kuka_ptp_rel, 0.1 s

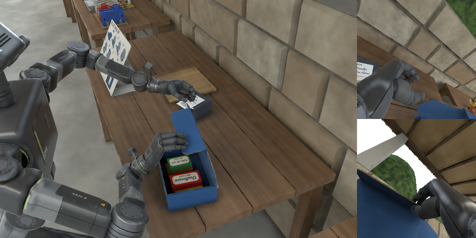R joints 69 21 -111 105 -64 -100 109, 504 -5 247, 99 10 -3, 3 0 100, 0, tips 15 39 124, 21 52 125, 4 52 124, -13 51 122, -28 51 109. L joints 70 72 -89 102 139 12 24, 574 288 213, 50 -83 -26, -86 -52 0, 31, tips 15 -24 125, 21 -69 125, 4 -69 125, -12 -70 122, -28 -72 109. Torso joints 293. Base. Camera 407 -831 973, 8 79 -61, 99 -15 -6

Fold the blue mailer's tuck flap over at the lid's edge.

L: GRIP(30.7)
